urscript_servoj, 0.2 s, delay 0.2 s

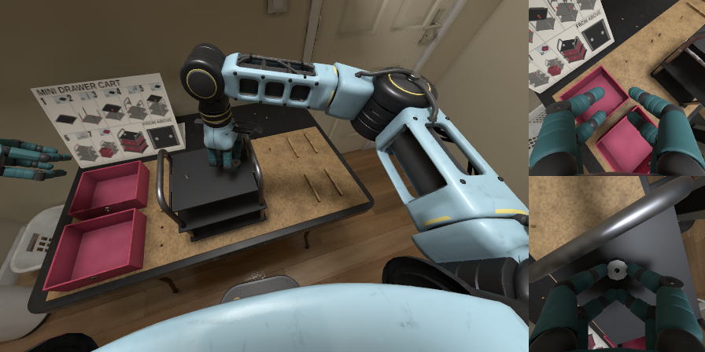R joints 95 13 -85 90 95 -96 -81, 437 22 229, 0 0 -100, -93 37 0, 19, tips 18 -17 130, 19 18 131, -19 4 126, -19 -6 126. L joints 127 97 -112 108 104 -74 67, 469 409 278, 47 -33 -82, -58 -82 0, 30, tips 19 22 131, 19 -24 131, -19 -23 131, -19 22 131. Torso joints 638. Base. Camera 125 -12 588, 56 -11 -82, -19 -98 0
servoj([1.6634, 0.2211, -1.4797, 1.5691, 1.6576, -1.6782, -1.4107]) # right
rq_move(212) # right
set_thumb([0.018, -0.017, 0.130]) # right
set_index([0.019, 0.018, 0.131]) # right
set_middle([-0.019, 0.004, 0.126]) # right
set_ring([-0.019, -0.006, 0.126]) # right
servoj([2.2251, 1.6907, -1.9465, 1.8786, 1.8214, -1.2884, 1.1609]) # left
rq_move(187) # left
set_thumb([0.019, 0.022, 0.131]) # left
set_index([0.019, -0.024, 0.131]) # left
set_middle([-0.019, -0.023, 0.131]) # left
set_ring([-0.019, 0.022, 0.131]) # left
set_torso([0.638])
set_base([0.000, 0.000, 0.0000])

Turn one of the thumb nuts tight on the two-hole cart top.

servoj([1.6481, 0.2198, -1.4609, 1.5912, 1.6489, -1.6927, -1.7880]) # right
rq_move(196) # right
set_thumb([0.018, -0.022, 0.130]) # right
set_index([0.019, 0.022, 0.131]) # right
set_middle([-0.019, 0.009, 0.126]) # right
set_ring([-0.019, -0.010, 0.127]) # right
set_thumb([0.019, 0.023, 0.131]) # left
set_index([0.019, -0.023, 0.132]) # left
set_middle([-0.019, -0.024, 0.131]) # left
set_ring([-0.019, 0.023, 0.131]) # left
set_base([0.000, 0.000, 0.0004])
